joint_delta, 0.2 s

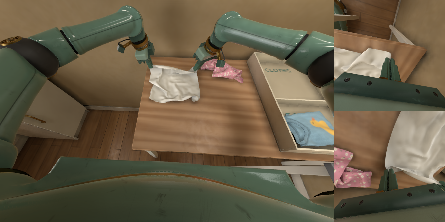R joints 95 28 -92 76 112 -80 35, 623 -120 51, 14 25 -96, -58 81 13, 2. L joints 91 25 -84 74 107 -90 -15, 625 112 55, 14 -17 -97, 99 1 14, 2. Torso joints 246. Base. Head 3 64. Camera 169 3 459, 44 3 -90, 6 -100 0

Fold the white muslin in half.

R482477506446486518460498 L485477506446478521460501 B500500500
